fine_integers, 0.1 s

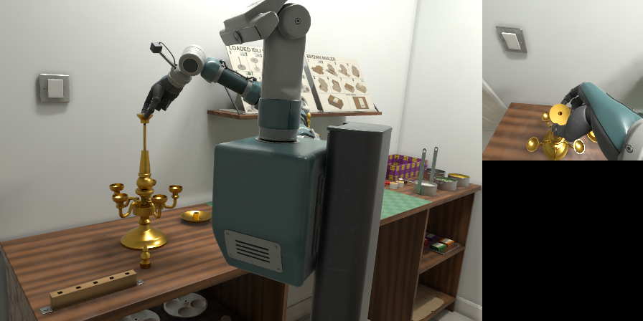R 609 -255 416, 29 42 -86, 81 -58 -1, 27, tips 15 18 124, 15 75 125, 6 45 63, -10 42 56, -22 42 51. Base. Camera -235 632 534, 48 -85 -21, -86 -50 5
60947,-25458,41583,-25006,-12852,-6742,2662,1481,1823,12418,1495,7504,12520,645,4466,6261,-1003,4196,5601,-2198,4173,5058,0,0,0

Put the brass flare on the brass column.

60973,-25455,41411,-24785,-13146,-6673,1117,1709,3715,12018,1712,5685,12112,646,4469,6253,-1049,4143,5669,-2162,4175,5043,0,-1,-4
